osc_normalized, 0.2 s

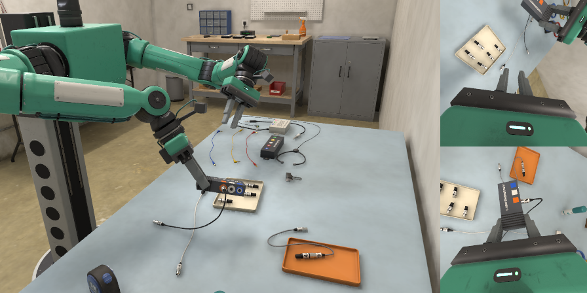R 633 -390 961, 56 -3 -83, 35 -90 27, 46. L 631 -127 1015, -19 -61 -77, -69 -47 55, 22. Camera 870 -1070 1349, -25 89 -39, 96 27 -2

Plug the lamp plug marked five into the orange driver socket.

[0.062, -0.048, -0.231, 0.185, -0.083, -0.017, 0.35, 0.000, 0.000, 0.000, 0.000, 0.000, 0.000, 0.60]
